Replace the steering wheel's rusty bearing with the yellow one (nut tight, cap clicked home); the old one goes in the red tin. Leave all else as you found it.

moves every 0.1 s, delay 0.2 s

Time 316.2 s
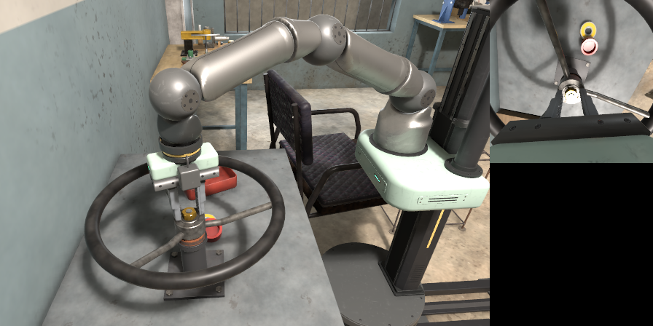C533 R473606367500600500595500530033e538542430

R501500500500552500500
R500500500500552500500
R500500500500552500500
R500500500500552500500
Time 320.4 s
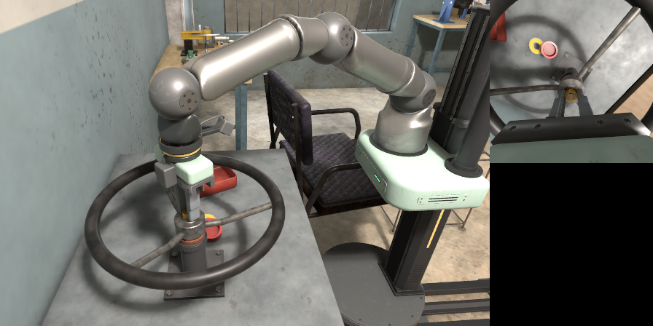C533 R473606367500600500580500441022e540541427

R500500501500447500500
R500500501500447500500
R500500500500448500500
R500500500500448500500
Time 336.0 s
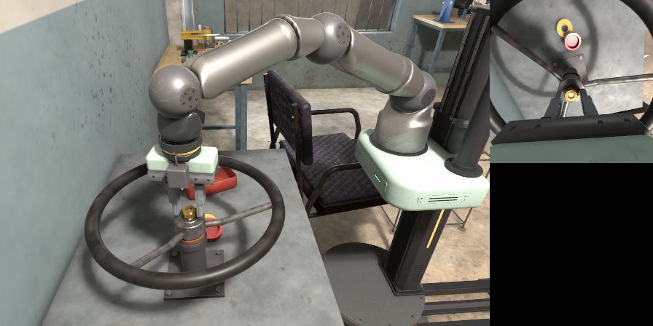C533 R473605367500600500598500480033e540541428

R500500500500553500500
R500500500500552500500
R500500500500552500500
R500500500500553500500
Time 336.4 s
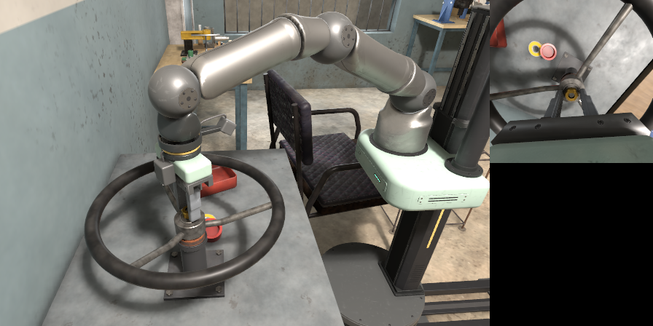C533 R473605367500600500553500415033e542540426

R500500500500552500500
R500500500500552500500
R500500500500552500500
R500500500500552500500
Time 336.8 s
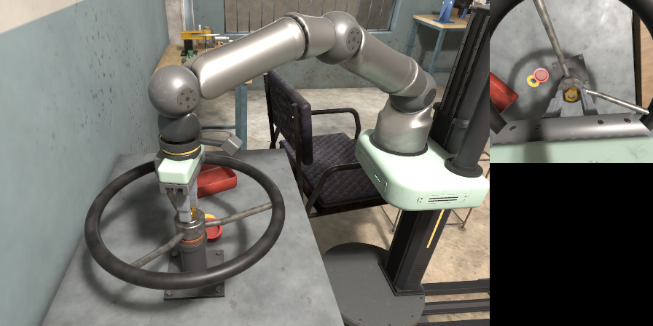C533 R473605367500600500476500403033e544539423

R500500500500553501500e503498498
R500500500500552501500
R500500500500552500500
R500500500500552500500
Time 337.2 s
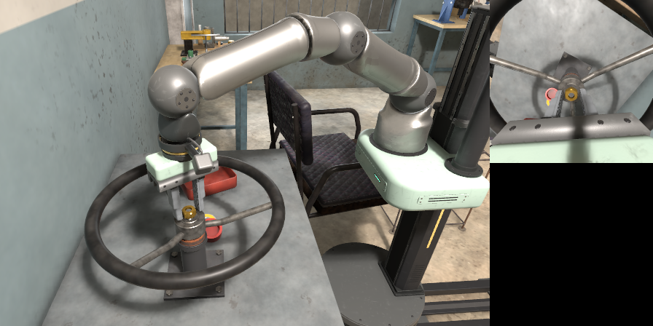C533 R473605367500600500413500450033e545539421

R500500500500549500500
R500499500500530500500
R500500500500510500500
hold
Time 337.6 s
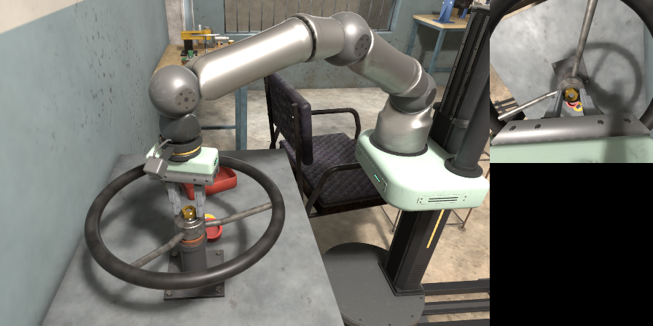C533 R473605367500600500405500531033e547539419

R500500500500500500467
hold
hold
hold
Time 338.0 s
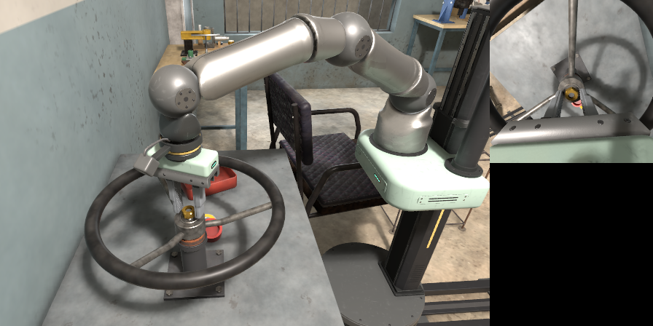C533 R473605367500600500406500535022e547539419

hold
hold
R500500500500477500500
R500500500500453500500
R500500500500446500500
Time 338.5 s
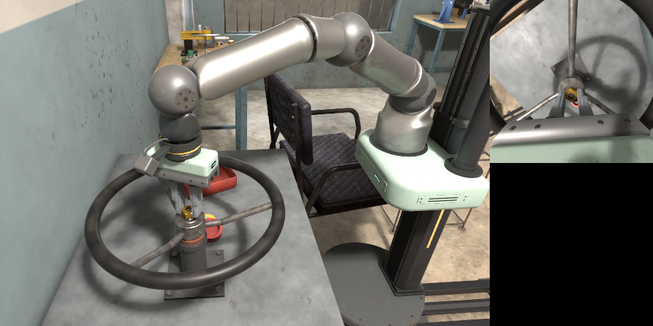C533 R473605367500600500405500530022e547539419

R500500500500446500500
R500500500500446500500
R500499500500446500500
R500499500500446500500
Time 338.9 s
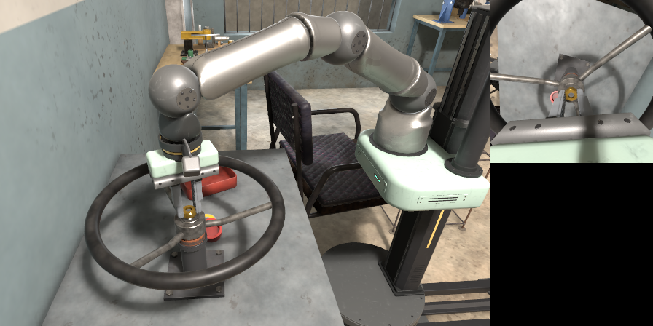C533 R473605367500600500419500442022e545539421

R500499500500446499500
R500499500500446499500
R501499500500446500500
R501499500500446500500
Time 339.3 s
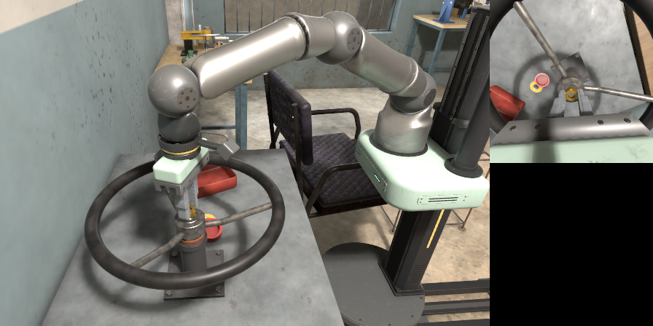C533 R473604367500600500489500401022e543539424

R501499500500446499500
R500499500500446499500
R500498500500446500500
R500498501500446500500
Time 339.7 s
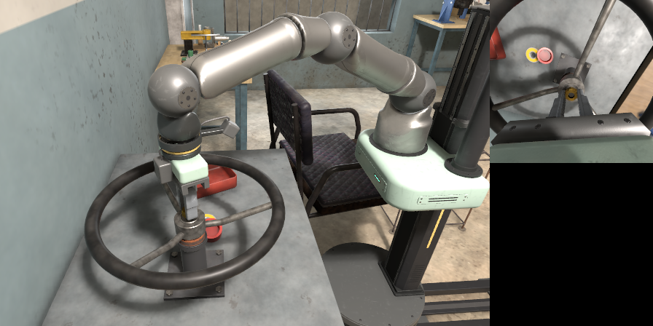C533 R473604367500600500566500425022e542540426

R500498501500446500500
R500498501500446500500
R500498501500446500500
R500498501500446500500e494503507
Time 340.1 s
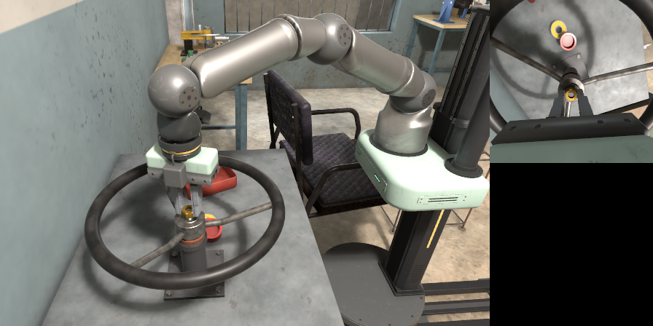C533 R473604367500600500599500488022e540541427

R500498501500446500500
R500498501500446500500
R500497501500446500500
R500497500500446500500
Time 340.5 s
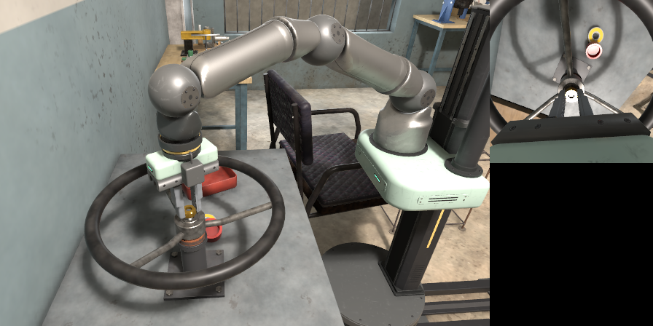C533 R473604367500600500576500565022e538542430

R500497500500450500500
R500499500500470500500
R500501500500490500500
hold
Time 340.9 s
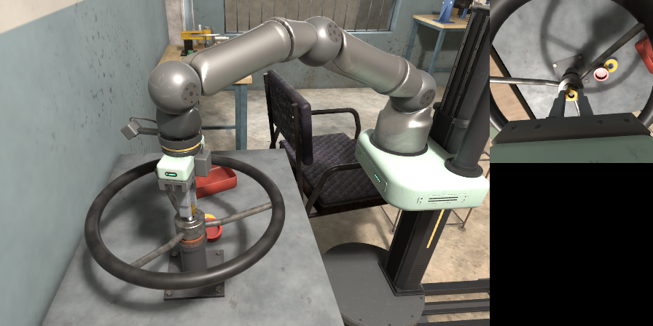C533 R473603367500600500511500599022e537543432

hold
R500494500
R501486502
R506475511
